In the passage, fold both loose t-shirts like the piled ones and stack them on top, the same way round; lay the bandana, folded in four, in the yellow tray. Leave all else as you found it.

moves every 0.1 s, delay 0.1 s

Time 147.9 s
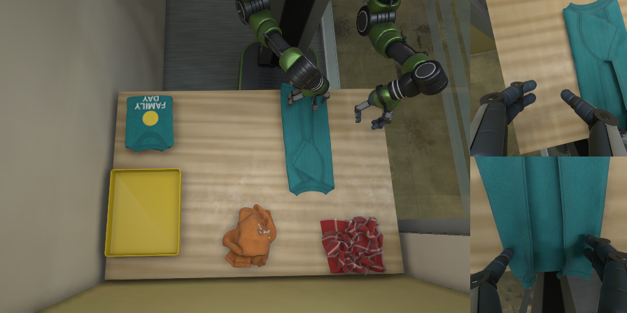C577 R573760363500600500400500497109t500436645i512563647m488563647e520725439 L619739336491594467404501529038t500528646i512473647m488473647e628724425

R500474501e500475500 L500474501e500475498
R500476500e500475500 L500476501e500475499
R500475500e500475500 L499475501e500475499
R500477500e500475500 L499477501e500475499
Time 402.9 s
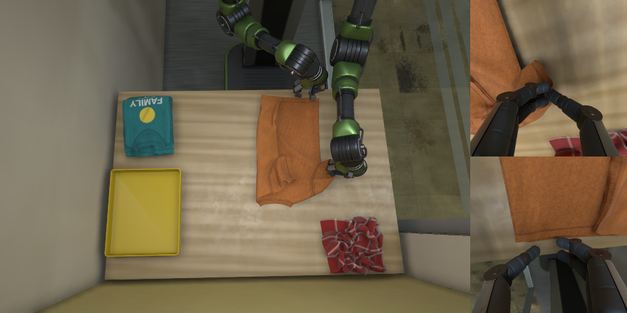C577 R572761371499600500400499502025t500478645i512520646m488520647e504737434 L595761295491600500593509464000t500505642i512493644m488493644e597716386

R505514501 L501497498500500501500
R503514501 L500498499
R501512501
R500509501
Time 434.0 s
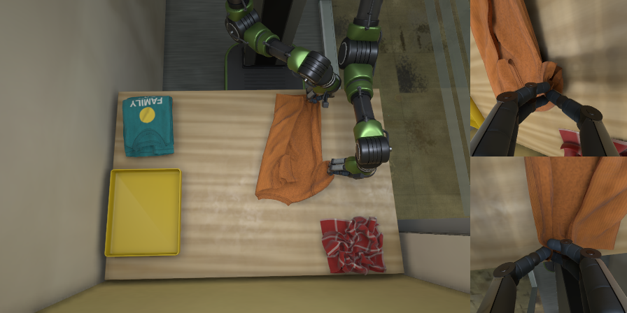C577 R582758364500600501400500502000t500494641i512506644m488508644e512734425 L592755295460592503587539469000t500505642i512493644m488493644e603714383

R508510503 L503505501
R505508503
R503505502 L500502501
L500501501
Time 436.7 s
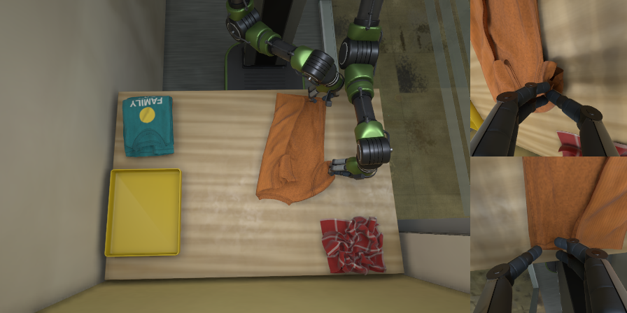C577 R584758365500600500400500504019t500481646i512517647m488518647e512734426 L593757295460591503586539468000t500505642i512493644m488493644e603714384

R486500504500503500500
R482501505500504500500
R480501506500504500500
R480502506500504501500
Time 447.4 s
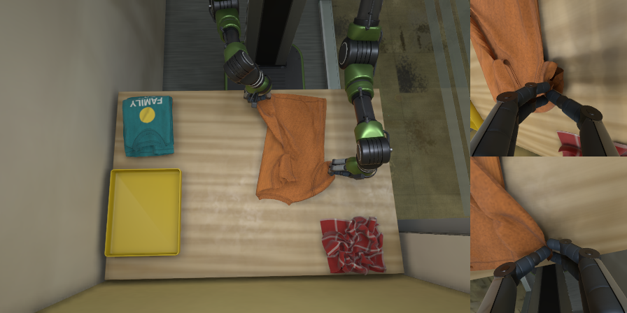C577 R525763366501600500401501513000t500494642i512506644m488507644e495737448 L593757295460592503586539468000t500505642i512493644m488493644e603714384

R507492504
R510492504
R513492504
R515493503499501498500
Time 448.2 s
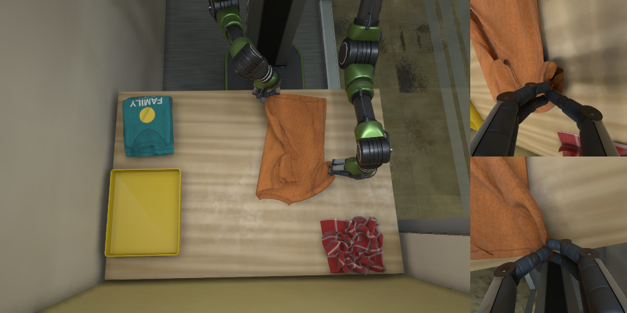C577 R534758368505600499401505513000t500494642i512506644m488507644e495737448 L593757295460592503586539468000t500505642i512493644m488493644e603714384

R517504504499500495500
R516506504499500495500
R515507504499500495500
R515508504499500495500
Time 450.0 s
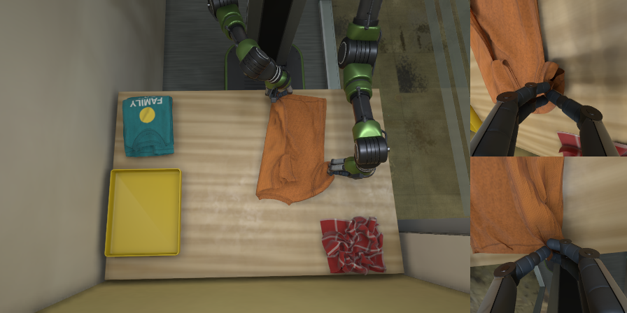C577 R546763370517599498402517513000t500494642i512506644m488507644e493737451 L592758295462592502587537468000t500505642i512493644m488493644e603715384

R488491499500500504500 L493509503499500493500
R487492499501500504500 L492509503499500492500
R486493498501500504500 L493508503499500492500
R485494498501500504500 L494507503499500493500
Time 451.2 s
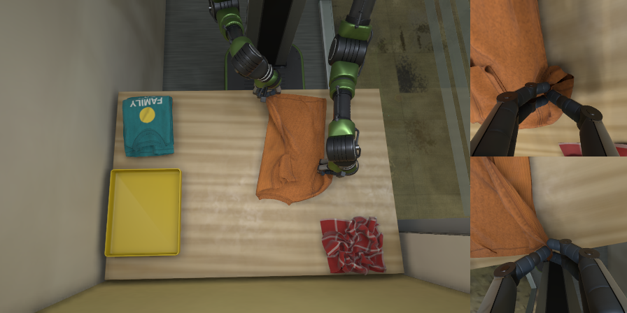C577 R533757368505600499401506513000t500494642i512506644m488507644e495737447 L587764296482598499593517467000t500505642i512493644m488493644e596716387

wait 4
Lt500485492
R499501500 Lt500490495i500508497m500509497
L501500501t500501500i500499500m500499500
R498501500501500501500 Lt500509503i500493502m500493502
R498501501 Lt500511503i500491502m500491502
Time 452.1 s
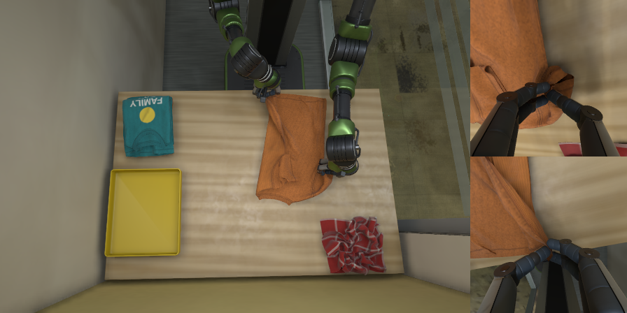C577 R533757367505600499401505513000t500494642i512506644m488507644e495737447 L587764296482598499593517467000t500506643i512493645m488493645e596716387

R497502500 L500500501t500512503i500490502m500491502
R497502500500500501500 L500498500500500499500t500507501i500494501
R496503500500500502500 L499493500500501499500i500496500m500496500
R494504500500500503500 L498487500500504498500t500502500i500497500m500497500
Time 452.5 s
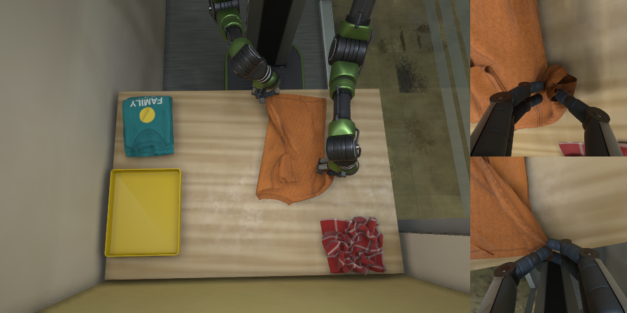C577 R532757367504600500401504513000t500494642i512506644m488507644e495737447 L587764296483599500593516467018t500518646i512483647m488483647e596716387

R493505499500500503500 L495479500499509498500i500498500
R492505499500500503500 L493475499498513497500t500502500
R494504499 L491480499498515497500t500501500m500499500
R495504500 L490488498498515497500t500501500i500499500m500499500
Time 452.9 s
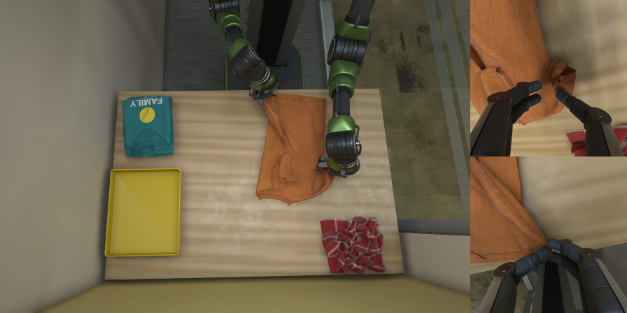C577 R529759367500600500401500513000t500494642i512506644m488507644e495737447 L586756296486599500589513456022t500520646i512481647m488481647e595716387

R497503500 L488494498498516497500
R497503501 L487497498498516497500t500501500i500499500m500499500
R498502501 L486498498498517498500
R498502501 L484498498498518498500i500499500m500499500
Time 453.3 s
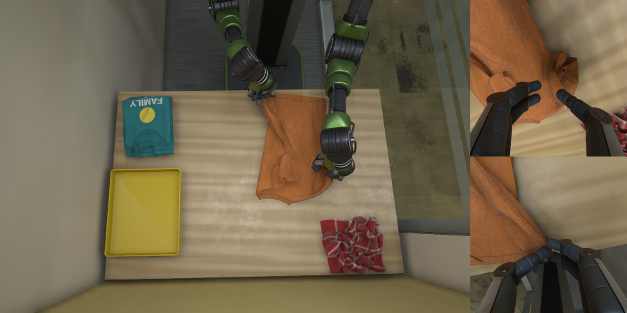C577 R528760366500600500401500513000t500494642i512506644m488507644e495737447 L581754295490599500577508437024t500521646i512480647m488480647e592716387

L483499498498518498500
R499502501 L483499498498518498500
L483499498498519498500
R499502501 L483499497498519498500t500501500
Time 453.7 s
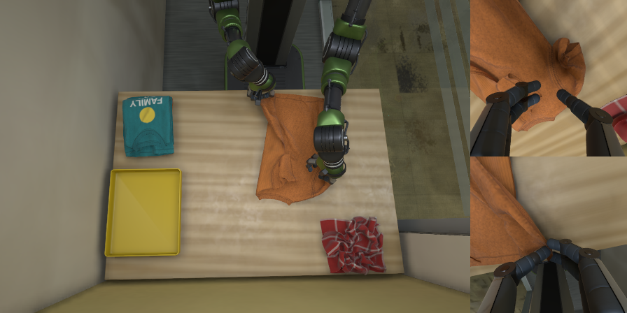C577 R528760366500600500401500513000t500494642i512506644m488507644e495737447 L575753294492600500563505423025t500521646i512479647m488479647e591717388

R499501500 L483500497498519498500
R499501500 L483500497498519499500
R499501500 L484500498498518499500
R499502501 L485501498499518499500
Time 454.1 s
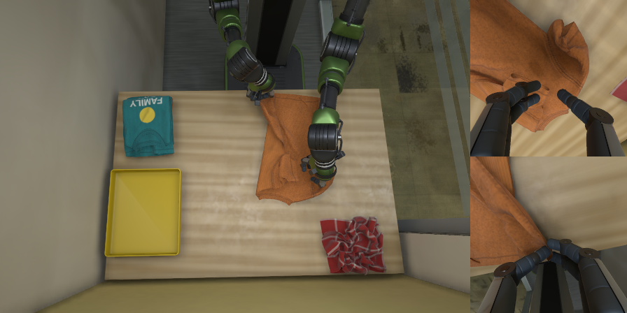C577 R527760366500600500401500513000t500494642i512506644m488507644e495737447 L569753292495600500543502410026t500522646i512479647m488479647e589717389

R499502501 L485502498499518499500
L486504498499518499500
R499501500 L486505498499518500500
R499501500 L486507498499518500500
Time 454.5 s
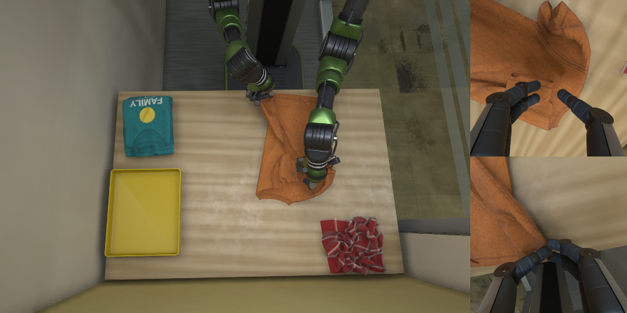C577 R527761366500600500401500513000t500494642i512506644m488507644e495737447 L563754291496600500519501402026t500522646i512479647m488479647e588716389

L487507498499516500500
R499501501 L489507499499514500500
L492505499499511500500
R500501501 L494504500500508500500
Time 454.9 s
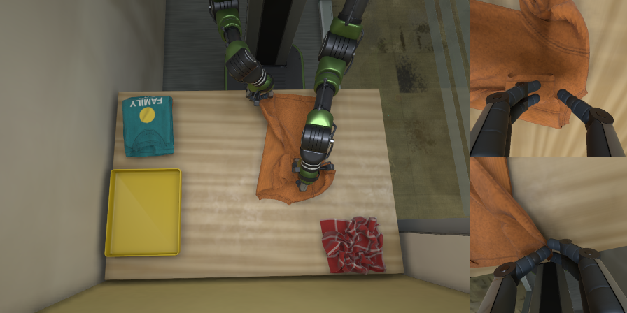C577 R526761366500600500401500513000t500494642i512506644m488507644e495737448 L559756290497600500501500400026t500522646i512479647m488479647e587716389

L497503500500505500500
hold
hold
hold
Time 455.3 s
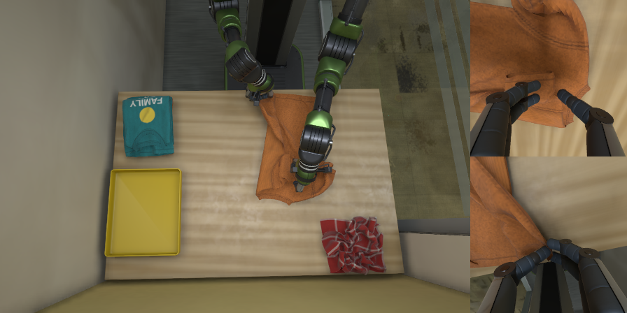C577 R526761366500600500401500513000t500494642i512506644m488507644e495737448 L558757290497600500496500400026t500522646i512479647m488479647e587716388

Lt500499500
L500502501500499500500
L501504500i500501500m500501500
L501505500500498500500t500499500
L501506500499498500500
L501507500499498500500t500499500
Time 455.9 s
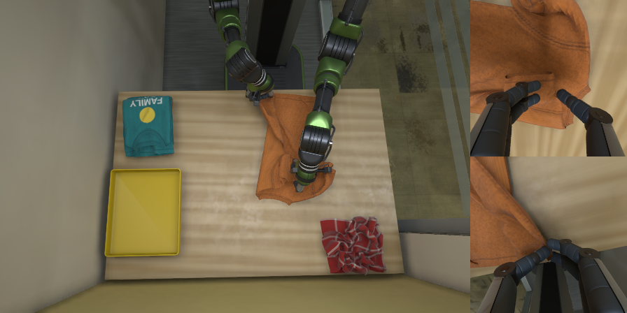C577 R526761366500600500401500513000t500494642i512506644m488507644e495737448 L558758290497600500497500400024t500521646i512480647m488480647e587716388

L501508500500498499500t500499500i500501500m500501500
L501507500
L501507500500498499500
L501507501
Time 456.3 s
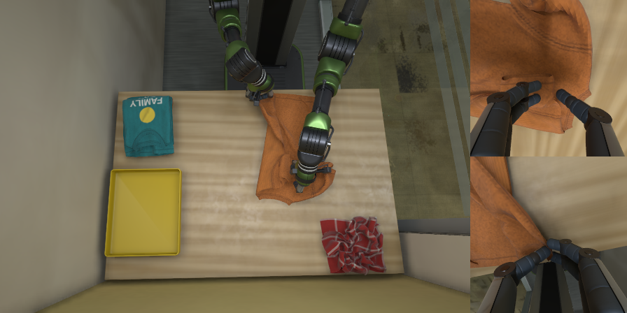C577 R526761366500600500401500513000t500494642i512506644m488507644e495737448 L559760290497600500500500400022t500520646i512481647m488481647e587716389

L501507501
L500507501
L500507500
L500508501500499499500
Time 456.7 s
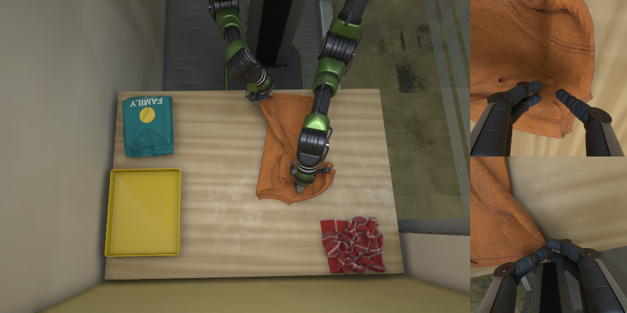C577 R526761366500600500401500513000t500494642i512506644m488507644e495737448 L559763290498600500501500400022t500520646i512481647m488481647e587716389

L500507501
L500507501
L500507500500500499500
L500507500
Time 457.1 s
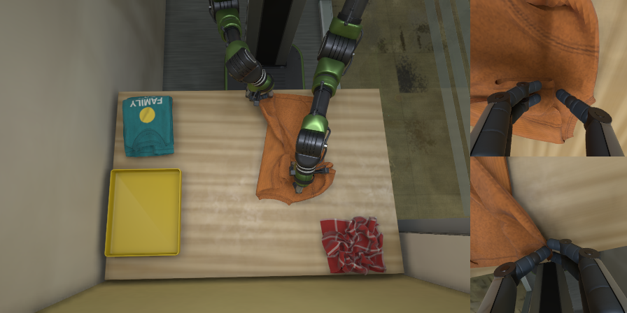C577 R526761366500600500401500513000t500494642i512506644m488507644e495737448 L559765290499600500502500400022t500520646i512481647m488481647e587716389

L500505501
L500504501
hold
hold
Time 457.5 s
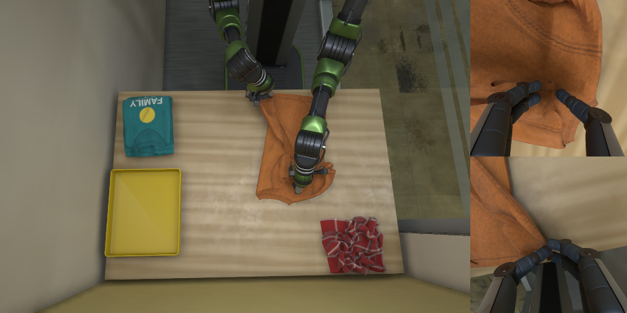C577 R526761366500600500401500513000t500494642i512506644m488507644e495737448 L559767289500600500502500400022t500520646i512481647m488481647e587716389

hold
L500500502
Lt500495498i500503499m500504499
L500500503t500496500i500503500m500503500
Lt500496499i500503499m500503499
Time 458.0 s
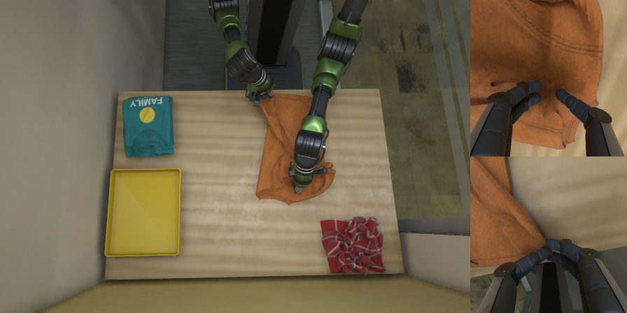C577 R526761366500600500401500513000t500494642i512506644m488507644e495737448 L559767290499600500502500400020t500519645i512482646m488482647e587716389

L501501503t500489496i500509497m500509497
L501501503t500481491i500516494m500516494
Lt500481491i500516494m500516494
L500500503t500487494i500512496
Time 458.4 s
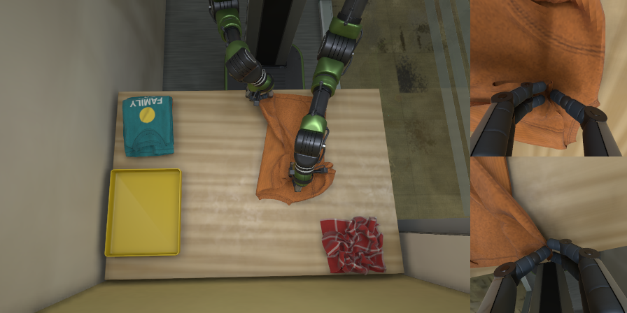C577 R526761366500600500401500513000t500494642i512506644m488507644e495737448 L559767290499600500502500400000t500507641i512491644m488491644e587717390

L500500503m500510496
L500500503
Lt500488494i500511496m500511496
hold
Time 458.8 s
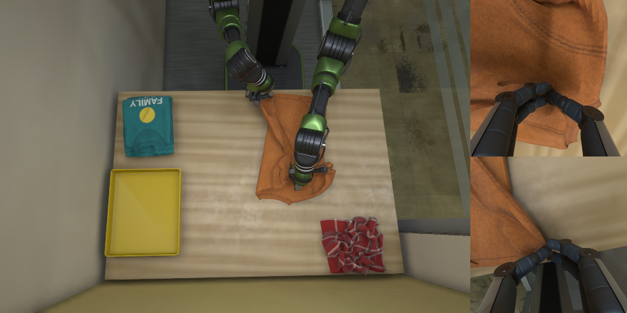C577 R526761366500600500401500513000t500494642i512506644m488507644e495737448 L559767291499600500502500400000t500505641i512493644m488493643e587717390

Lt500487494
Li500511495m500511495
hold
Lt500486493i500512495m500512495
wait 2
Li500513494
Lm500513494
L499497501
L499493501
L497488501500501500500
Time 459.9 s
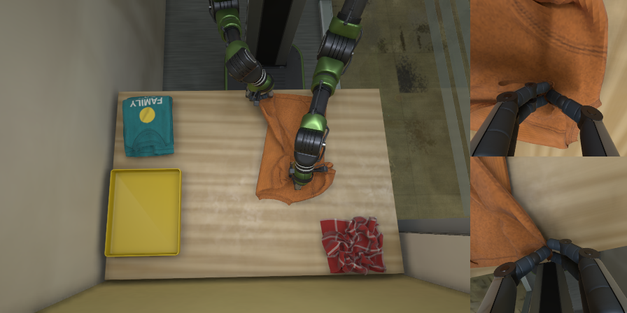C577 R526761366500600500401500513000t500494642i512506644m488507644e495737448 L559767291499600500502500400000t500505642i512493645m488494644e587717390

R500500501 L496484502
L493480502
R500499501 L492477502
R501499502 L490476502500500501500
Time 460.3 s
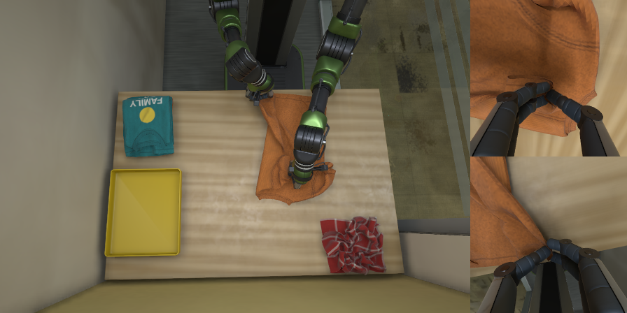C577 R526761366500600500401500513000t500494642i512506644m488507644e495737448 L557761292499600500501500400000t500505642i512493645m488494644e586717390

L489477502
R500500502 L487478503
R499500502 L486478504500500501500
R499500503 L485479504500499502500
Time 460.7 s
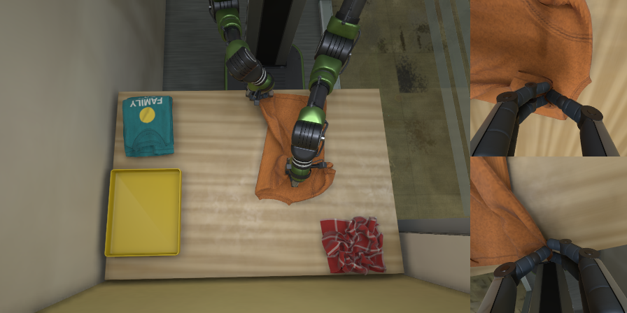C577 R526760367500600500401500513000t500494642i512506644m488507644e495737448 L552751292498600500501500400000t500505642i512493645m488494644e584715388

R499500503 L484479504
R499500504 L482480504501498502500
R499500504 L480481504
R499500504 L480484504501498502500
